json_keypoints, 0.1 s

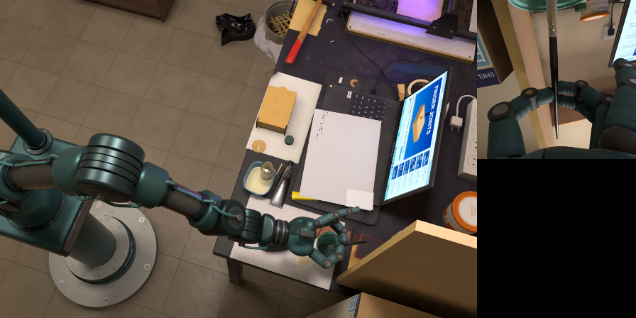R 873 105 215, 97 17 -17, -15 98 13, 3, tips 0 -13 128, 35 80 145, 12 8 131, -12 8 131, -35 80 145. Camera 703 -186 1296, -12 36 -92, 95 30 0
{"arm": {"points": [756.6, 85.5, 235.2, 874.9, 94.2, 213.8, 871.5, 116.6, 216.6], "thumb": [0.0, -13.0, 128.5], "index": [34.5, 79.7, 144.6], "middle": [11.5, 8.1, 130.8], "ring": [-11.5, 8.0, 130.9], "little": [-34.5, 79.7, 144.7]}}

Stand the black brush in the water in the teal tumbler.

{"arm": {"points": [754.4, 85.7, 195.4, 872.7, 94.8, 175.0, 869.9, 114.6, 177.5], "thumb": [0.0, -7.9, 125.3], "index": [34.5, 79.3, 144.8], "middle": [11.5, 3.5, 128.5], "ring": [-11.5, 3.4, 128.6], "little": [-34.5, 79.3, 144.8]}}
